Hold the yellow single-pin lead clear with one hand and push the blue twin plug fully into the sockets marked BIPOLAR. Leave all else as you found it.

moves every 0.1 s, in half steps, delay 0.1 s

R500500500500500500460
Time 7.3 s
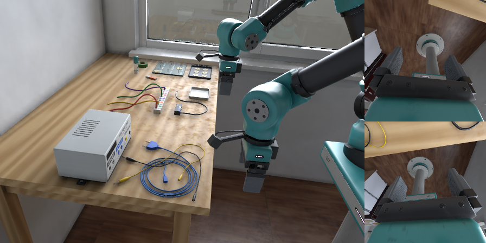C531 R545603482500600500508500600094 L550616381500600501508499600094

R493508491500500500460
R482524479500500500460
R465542461500500500460
R454556446500498500460
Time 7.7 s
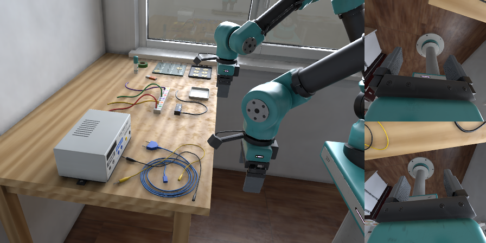C531 R542606479500600500508500600072 L550616381500600501508499600094

R447568438500498500460
R445570436500500502464
R443572435500500502500
R445570438
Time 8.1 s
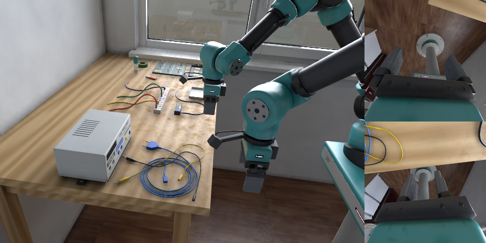C531 R530620466500600500508500600036 L550616381500600501508499600094

R450574444
R459574455
R471566466
R480552476
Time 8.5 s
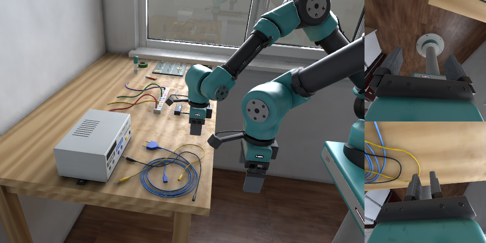C531 R520636455500600500507500600022 L549616381500600501508499600094

R489534487
hold
hold
R500498500500498500500
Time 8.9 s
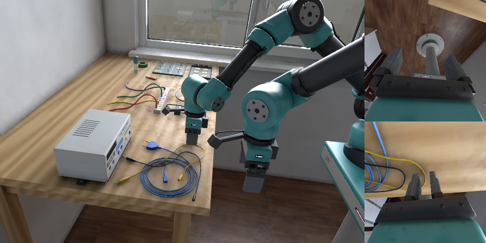C531 R518642452500600500507500600022 L550616381500600501508499600094

R498500500
hold
R500506500
R500508498
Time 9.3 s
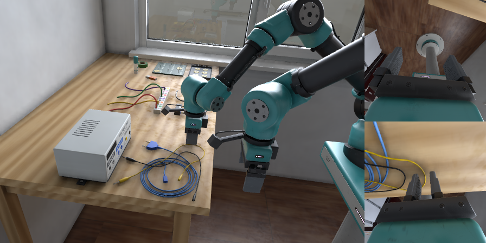C531 R518642452500600500506500600022 L550616381500600501508499600094

R500510498498498500500
R500510498
R500512500
R500512500
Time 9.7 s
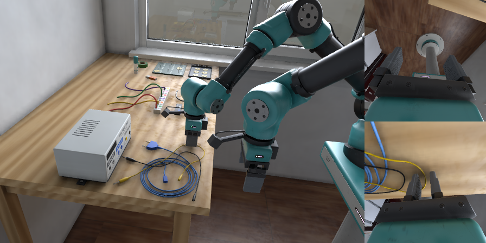C531 R518645452500600499505501600022 L550616381500600501508499600094

R500510500
R500510498
R500512500
R500500500
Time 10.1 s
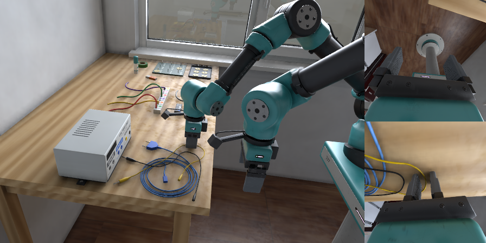C531 R518646452500600500506500600023 L550616381500600501508499600094

hold
hold
hold
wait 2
R500500500500500500478
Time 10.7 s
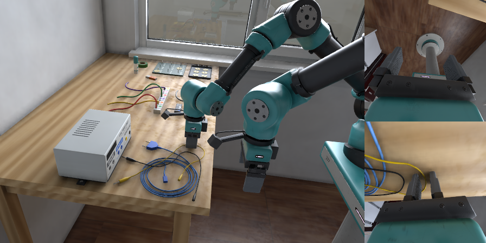C531 R518646452500600499506501600022 L550616381500600501508499600094

hold
hold
hold
hold
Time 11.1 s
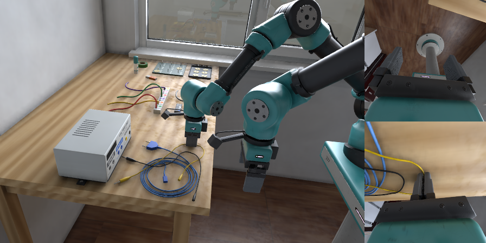C531 R518646452500600500506500600002 L550616381500600501508499600094

hold
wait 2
R500484500 L483502515500502504460
R500470502498500500500 L465504533501504508500
R498472500486500501500 L446508552503506512500
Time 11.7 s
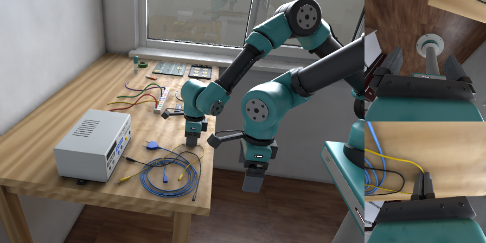C531 R518645452500600500505500600002 L548616382499600501509499600093

R500480498472500502500 L433510563503506514500
R500484500466500501500 L426510573503506516500
R500484500466500501500 L424508572503508516500
R498482500464500501500 L422510572503508516500
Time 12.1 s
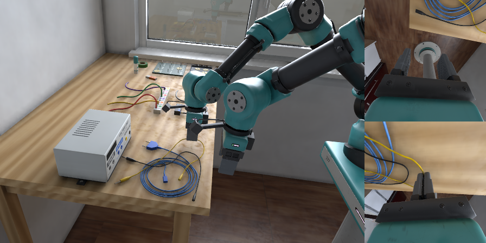C531 R518640452499598483505517598002 L535618396489599503513498599057

R500482500464500501500 L424510572503508518500
R500482500464500501500 L424510572503508518500
R500482500464500503500 L424508574505508518500
R500482500466500503500 L424508572505506518500
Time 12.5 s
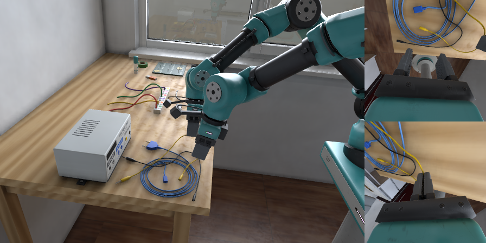C531 R518636452497590457505543590002 L519620412477597506519498598054

R500480502464500501500 L422508572503506518500
R500480502464498501500 L424508572503508516500
R500480502464498501500 L424510574503508518500
R500482500468500502500 L427516569503508518500
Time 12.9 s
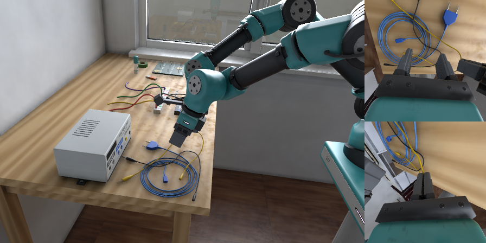C531 R518632452495576435503565576002 L503622428466594510525498597054

R500484502472500502500 L431526563505508518500
R500490502484500501500 L444544552505508518500
L459558539503506516500
L472554526501504512500
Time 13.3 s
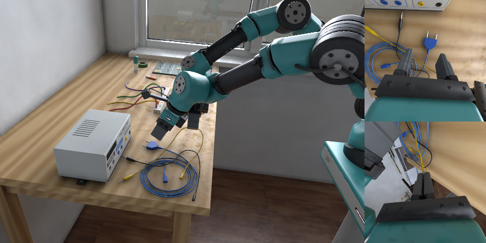C531 R518629452494562422502578562002 L489628442455588515531499595054

L481542515501504508500
L489522507
hold
L500500500
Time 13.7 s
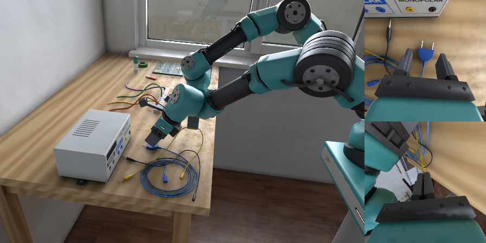C531 R518629452494562422502578562002 L485638447451585517533500594054

hold
hold
hold
hold
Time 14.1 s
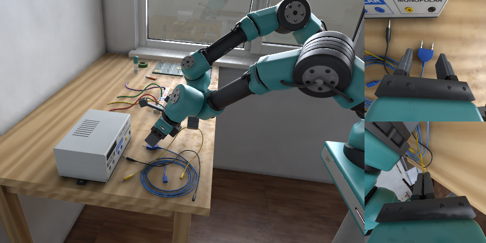C531 R518629452494562422502578562002 L485638447451585517533500594054

hold
hold
hold
hold
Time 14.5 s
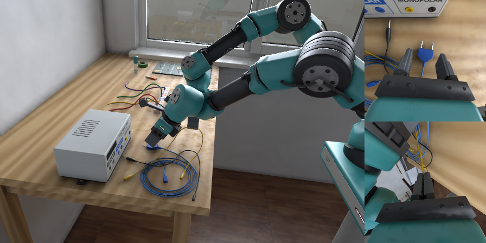C531 R518629452494562422502578562002 L485638447451585517533500594054

hold
hold
hold
hold
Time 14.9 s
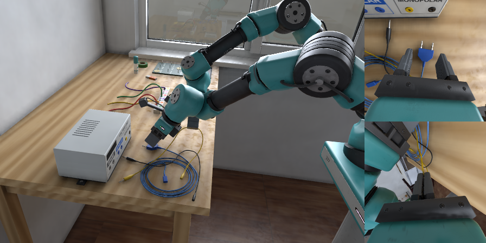C531 R518629452494562422502578562002 L485637447451585517533500594054

hold
L498512504502498502500
L498524506
L498530504500498502500
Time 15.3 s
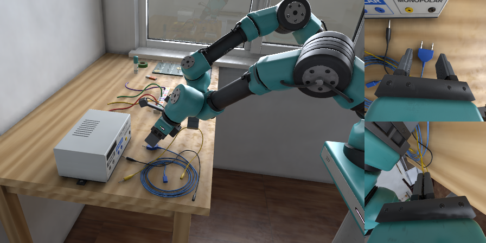C531 R518629452494562422502578562002 L485638447450585518533500594054

L498526502
L498522500
L500514500
hold
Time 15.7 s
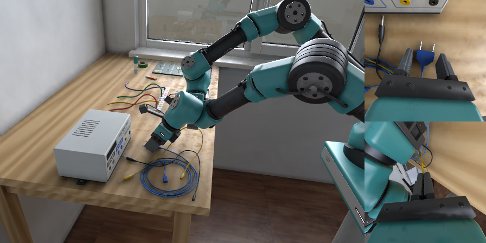C531 R518629452494562422502578562002 L484644448449584517532500595054

hold
hold
L500502500500500500460
L500502500500500500460
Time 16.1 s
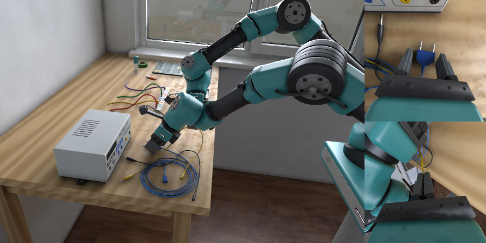C531 R518629452494562422502578562002 L484645447449584517532500595054

L500502500500500500460
L498502498500500500460
hold
hold
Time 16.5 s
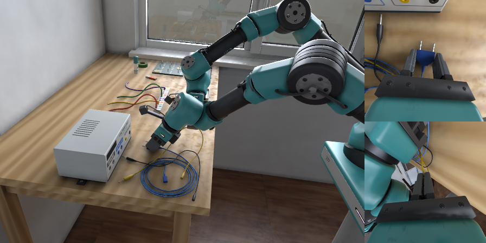C531 R518629452494562422502578562002 L484645448449584517532500595039

hold
L496486494
L491472481
L485468459500490500500
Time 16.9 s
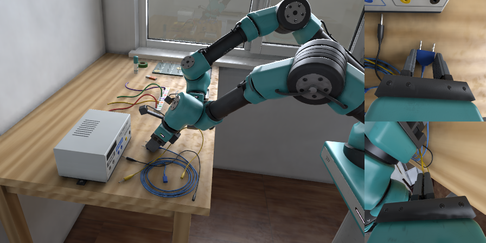C531 R518629452494562422502578562002 L484644447449584517532500595039

L477474436498480498500
L474484424498476498500
L474492424500476500500
L472494448500482500500
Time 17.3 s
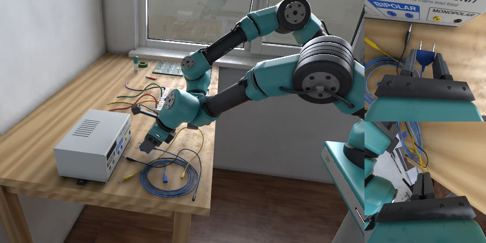C531 R518629452494562422502578562002 L479638435448585511521500598039

L476498476
R500500500 L486500495
L494498498500498500500
L500500500
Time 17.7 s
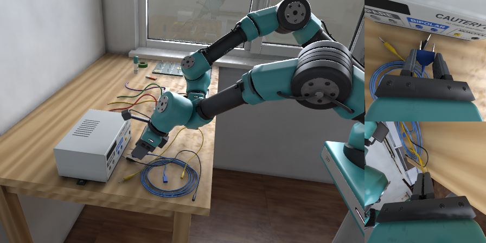C531 R518629452494562422502578562002 L474638428448585507513500599039

hold
hold
hold
hold
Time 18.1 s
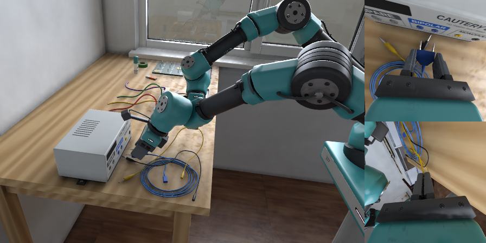C531 R518629452494562422502578562002 L474638428448585506512500599039

hold
hold
L494496500500498500500
L486490499
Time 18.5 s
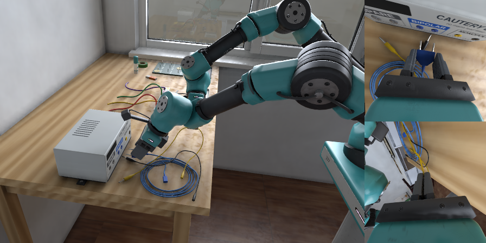C531 R518629452494562422502578562002 L474638428448585506512500599039

L482490499500496500500
L482492499
L484494499500496500500
L486496499
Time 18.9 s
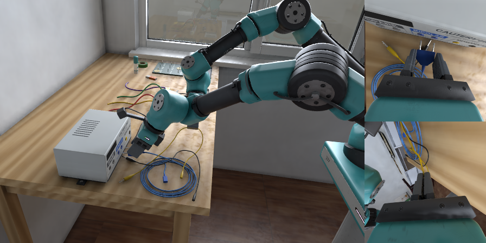C531 R518629452494562422502578562002 L471636427448585505510500600039

L488500501
L490500501
L494500502
hold
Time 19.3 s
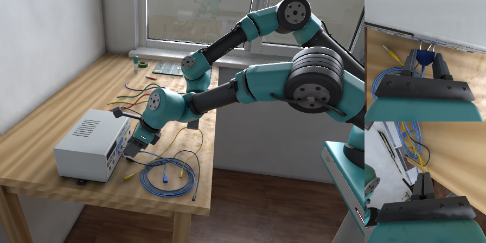C531 R518629452494562422502578562002 L468636427448585504508500600039

hold
L496500502500502500500
L492500501
L490500503
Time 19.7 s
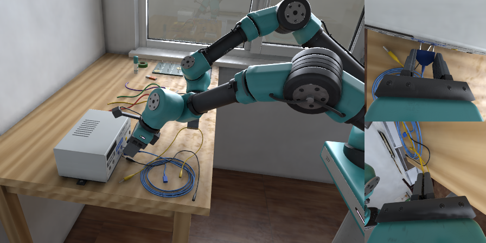C531 R518629452494562422502578562002 L468636427448585504508500600039

L488500503
L486500503
L484500503
L486500503
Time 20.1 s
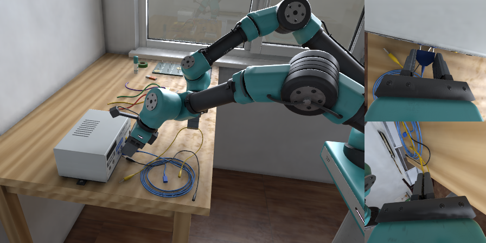C531 R518629452494562422502578562002 L466636427448585504509500600039

L486500503
L486500503
L484500503
L484500503
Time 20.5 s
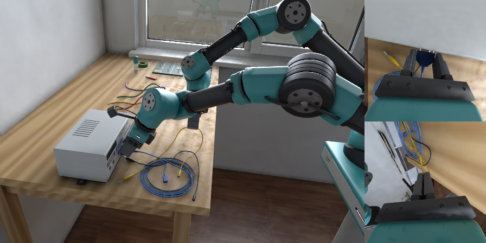C531 R518628452494562422502578562002 L465636428449586504509501600039

L484500503
L484498503
hold
hold
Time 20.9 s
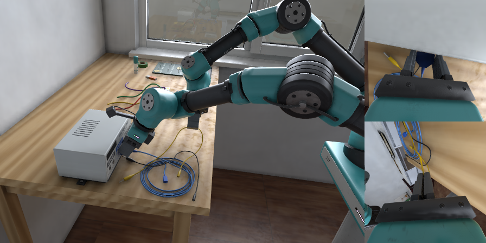C531 R518628452494562422502578562002 L464636428449586504510501600039

hold
hold
L492498503
L500500502
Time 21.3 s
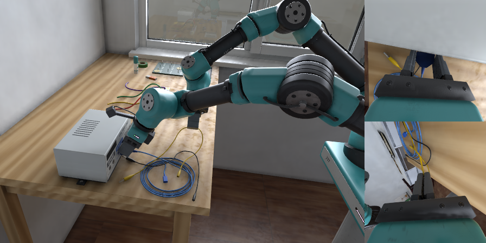C531 R518629452494562422502578562002 L464636428449586504510501600039

L502498502
hold
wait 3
L502498502
L500500500500500500500
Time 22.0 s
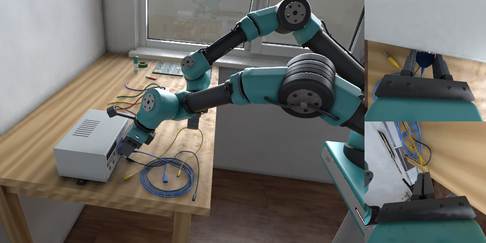C531 R518629452494562422502578562002 L464636428448585505510501600039

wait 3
L500500500500500500510
L500500500500500500506
hold
L502502500
